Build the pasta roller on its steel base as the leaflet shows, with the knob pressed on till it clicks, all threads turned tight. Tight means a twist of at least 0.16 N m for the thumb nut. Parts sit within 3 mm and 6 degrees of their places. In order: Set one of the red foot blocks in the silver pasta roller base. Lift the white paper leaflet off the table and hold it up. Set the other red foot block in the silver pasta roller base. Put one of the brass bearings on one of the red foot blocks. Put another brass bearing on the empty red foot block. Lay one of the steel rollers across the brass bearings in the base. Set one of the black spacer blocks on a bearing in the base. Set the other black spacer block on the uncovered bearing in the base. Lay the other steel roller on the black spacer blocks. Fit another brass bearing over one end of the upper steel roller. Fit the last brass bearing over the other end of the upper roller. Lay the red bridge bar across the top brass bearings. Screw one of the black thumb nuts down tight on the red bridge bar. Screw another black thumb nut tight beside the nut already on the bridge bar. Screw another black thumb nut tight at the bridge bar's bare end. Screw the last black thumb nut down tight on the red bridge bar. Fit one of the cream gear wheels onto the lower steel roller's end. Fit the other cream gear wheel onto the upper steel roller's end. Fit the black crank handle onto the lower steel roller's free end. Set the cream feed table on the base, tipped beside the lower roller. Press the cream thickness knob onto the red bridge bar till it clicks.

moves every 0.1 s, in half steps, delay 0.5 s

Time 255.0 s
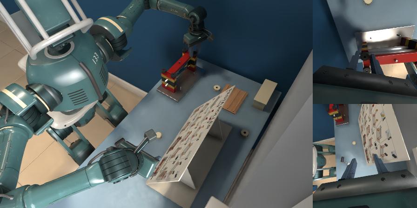C553 R491667328528582549584504446050e404636283 L540701479500600500429500430032e480650524

L500500500500382500500
L501500499500382500500
L500500500500384500500e501502499
L500500500500384500500
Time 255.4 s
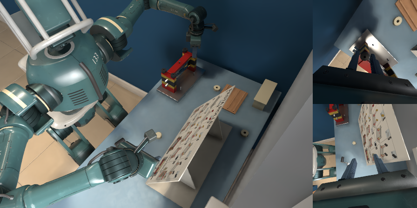C553 R491667328528582549584504446050e404636283 L540701479500600500511500401032e480649524

L500500500500382500500
L500500500500382500500e501500499
L500500500500382500500
L500500500500398500482
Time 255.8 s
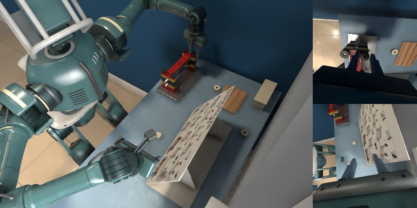C553 R491667328528582549584504446050e404636283 L540701479500600499584499446032e480650524

L500500500501482501500e501504499
L500500500501570501500
L500500500500610500500
L500500500500618500500e500498500
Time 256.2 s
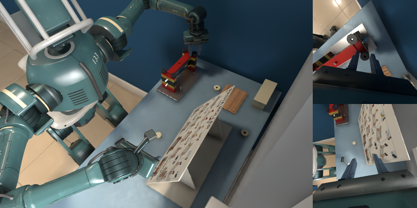C553 R491667328528582549584504446050e404636283 L540701479501600499595500531032e480649524

L500500500500618500500
L500500500500618500500e497504500
L500500500499618501500
L500500500499618501500
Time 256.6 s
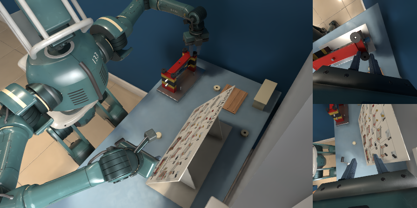C553 R491667328528582549584504446050e404636283 L540701479500600500600500504025e480649524

L500500500500618500500e501502499
L500500500500618500500
L500500500500618500500
L501500499500618500500e501502499
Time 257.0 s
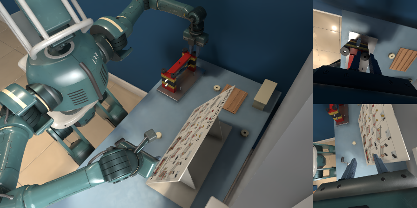C553 R491667328528582549584504446050e404636283 L540701479500600499557499418025e480650524

L501500499500618500500
L501500499500618500500
L501500499500618500500e501500499
L501500499500618500500
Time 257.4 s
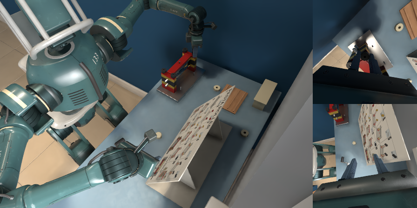C553 R491667328528582549584504446050e404636283 L540701479500600499482499402025e480649524

L501500499500618500500
L501498499500618500500e501502499
L501498499500618500500
L500498497500618500500
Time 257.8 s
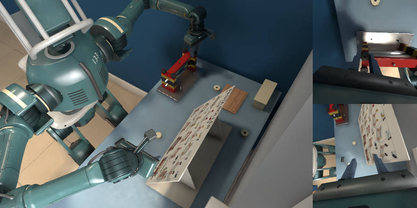C553 R491667328528582549584504446050e404636283 L540701479500600500412500452025e480649524

L499498499500618500500e497502500
L499498499499618501500
L499498499499618501500
L499498499500618500500e497502500
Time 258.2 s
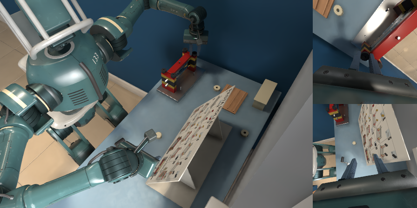C553 R491667328527583549584504446050e404636283 L540701479500600500408500538025e480649524

L499498499500616500500
L500498500500608500500
L500498500500568500500
L500498500500524500500
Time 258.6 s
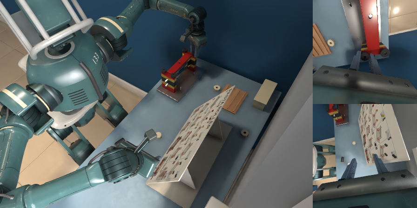C553 R491667328528582549584504446050e404636283 L540701479500600500483500599025e480649524

hold
hold
hold
hold
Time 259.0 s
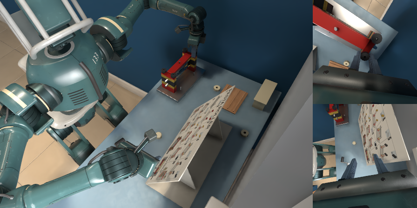C553 R491667328528582549584504446050e404636283 L540701479501600500544500590025e480649524

hold
L500496500
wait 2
L500496500500452500510e501508499
L500496500500402500507
L499498499500384500500
L499502499500382500500e501500499
L500500500500382500500
L500500500500382500500
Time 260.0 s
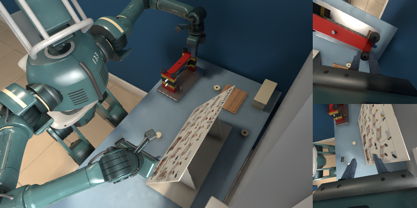C553 R491667328528582549584504446050e404636283 L540701479501600500531500595026e480649524

L500500500500382500500e497504500
L500500500500382500500
L500500500500382500500
L500500500500384500500e496502502
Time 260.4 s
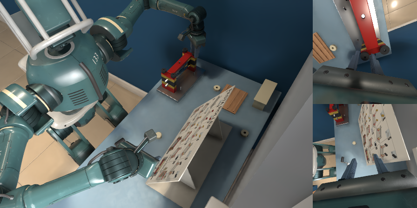C553 R491667328528582549584504446050e404636283 L540700479500600500446500584032e480649524

L500500500500384500500
L500500500501382499500
L500500500501382499500e496502502
L500500500500382500500
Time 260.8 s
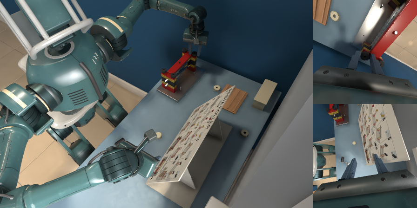C553 R491667328528582549584504446050e404636283 L540701479500600500400500499032e480649524

L500500500500382500500
L500500500500382500500e501500499
L500500500500384500500
L500500500501384499500e496504502
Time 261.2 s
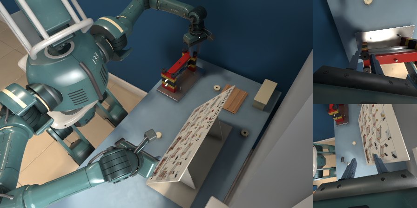C553 R491667328528582549584504446050e404636283 L540701479500600500429500429032e480649524

L500500500501382499500
L500500500500382500500
L500500500500382500500e501502499
L500500500500382500500
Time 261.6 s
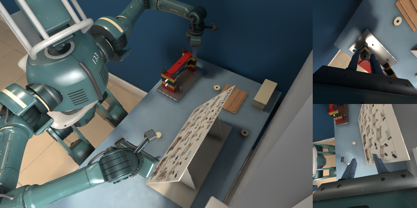C553 R491667328528582549584504446050e404636283 L540700479500600500510500401032e480649524

L500500500500382500500
L500500500500382500500e501500499
L500500500500382500500
L500500500500400500482
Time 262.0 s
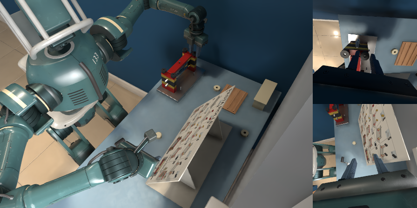C553 R491667328528582549584504446050e404636283 L540701479500600500584500446032e480649524

L500500500500482500500e497504500
L500500500500570500500
L500500500500610500500
L500500500500618500500e501502499
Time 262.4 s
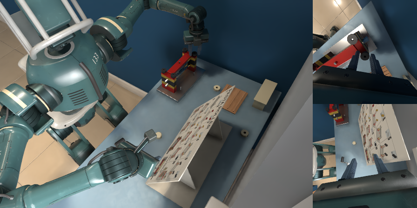C553 R491667328528582549584504446050e404636283 L540701479500600500591500540031e480649524

L500500500500618500500
L500500500500618500500
L500500500500618500500e497502500
L500500500500618500500
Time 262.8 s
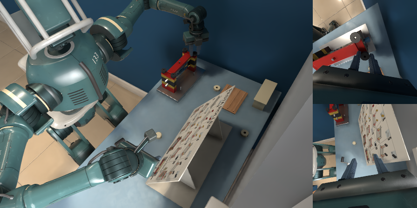C553 R491667328528582549584504446050e404636283 L540701479500600500600500504025e480649524

L500500500500618500500
L500500500500618500500e501500499
L500500500500616500500
L500500500500616500500e501502499
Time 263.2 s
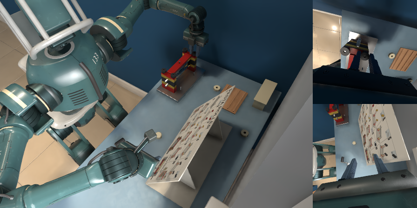C553 R491667328528582549584504446050e404636283 L540701479500600500565500424025e480649524

L500500500500618500500
L500500500501618501500e501504499
L500498500501618501500
L500498500500618500500
